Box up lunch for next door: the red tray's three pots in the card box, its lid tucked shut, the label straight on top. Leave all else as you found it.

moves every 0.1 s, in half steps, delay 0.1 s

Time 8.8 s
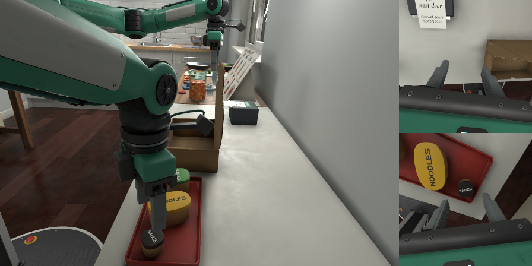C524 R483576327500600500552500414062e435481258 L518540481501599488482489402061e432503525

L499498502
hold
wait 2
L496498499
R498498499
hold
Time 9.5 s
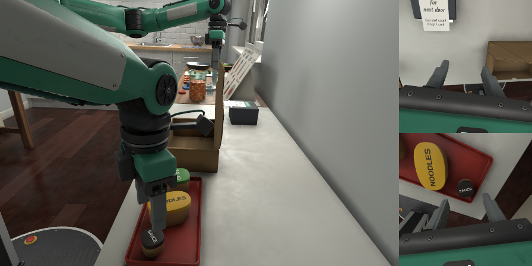C524 R483576327500600500552500414062e435481258 L519540482502599489482489402061e432503524

hold
hold
R499524502
R499548502
R497562500
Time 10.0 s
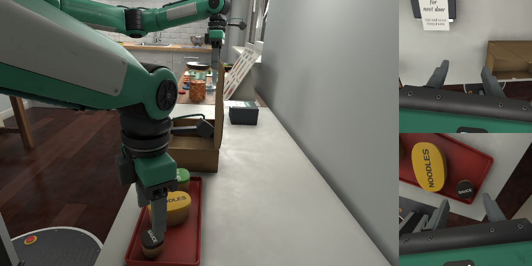C524 R483580327499600500552500414062e435482258 L518540482502599489482489402061e432503524

R500560500
R497554500
R497544500501498498476
R497526500
hold
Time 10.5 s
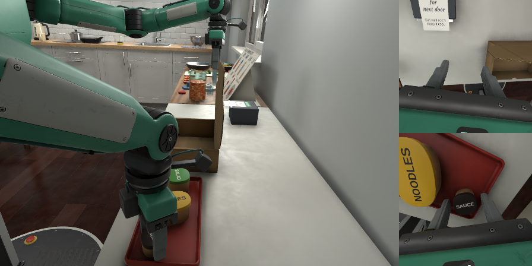C524 R483593327499600500552500415056e439488261 L518540482502599489482489402061e432503524

hold
hold
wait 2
R499466502498500499497e500482500 Le504502495
R497430503e491468492 Le501496498
R498402509500500500500e486460491
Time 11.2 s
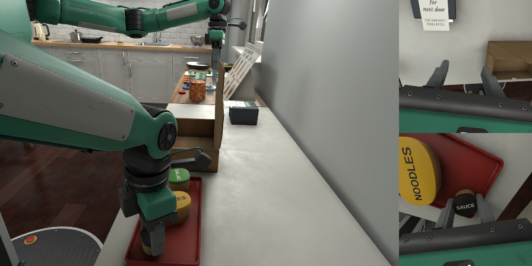C524 R483590327500600500552500415039e439487261 L518540482502599489482489402061e432503524

R497398519502502501500
R502414551500510500500
R504440582500516500500
R506466602499518502500
R506478607499520502500e571482578
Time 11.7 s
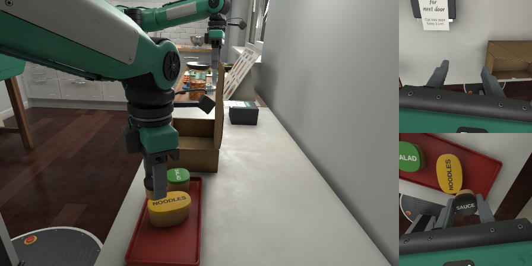C524 R484570339500600500546500411039e440479263 L518540482502599489482489402061e432502524

R504484610500520500500
R504486610501520498500
R502490609501520498500
R505494609500520500500e555498593
R505502609502520501500e551502598
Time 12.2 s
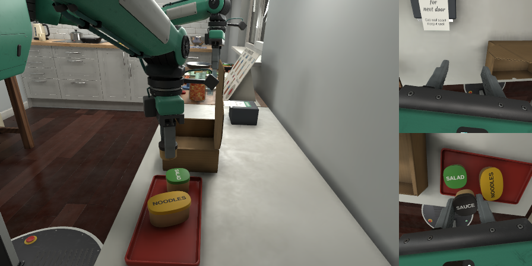C524 R486567368500600500529499404039e456476284 L518540482502599489482489402061e432502525

R505506609501520498500
R505510609501520498500
R505514609501520498500
R505518606501520498500
R503518605501518498500e522522602
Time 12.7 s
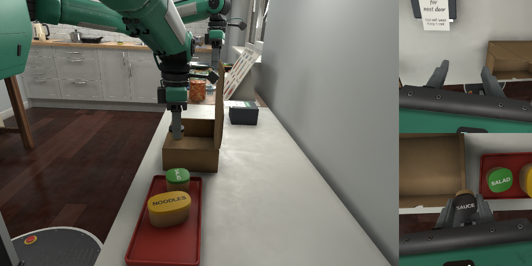C524 R488570397500600500511500401039e468478310 L518540482502599489482489402061e432502525

R504516598500516500500e515522597
R503514583502516501500e510524584
R502508551e505516554
R499502517501504498500
hold
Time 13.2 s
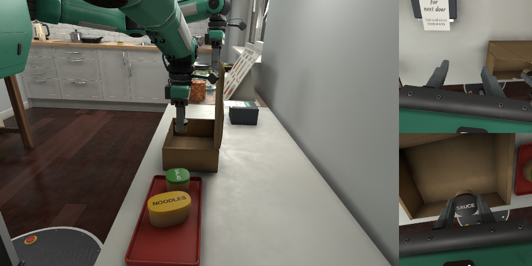C524 R489574417499600499498499400039e472483332 L518540482502599489482489402061e432502525

hold
hold
hold
R500498497
R500498494
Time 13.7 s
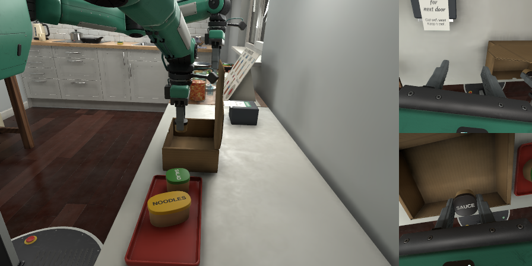C524 R489574417500600500498500400039e472483332 L518540482502599489482489402061e432502525

hold
hold
hold
R498524496
R498552493
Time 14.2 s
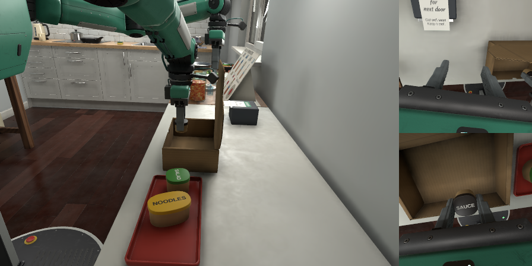C524 R489574416500600500498500400039e472483332 L518540482502599489482489402061e432502525

R496572492
R498574493
R497564497
R498548499
R498534499
